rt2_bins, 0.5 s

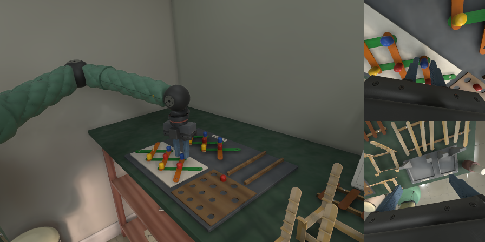R 679 -511 255, 0 0 -100, 0 -100 0, 110. L 676 174 38, 0 0 -100, 42 -91 0, 27. Base. Camera 309 -445 422, 49 80 -34, 83 -55 -9

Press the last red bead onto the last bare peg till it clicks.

0 128 128 128 128 128 128 0 134 94 148 128 128 128 193 128 128 128
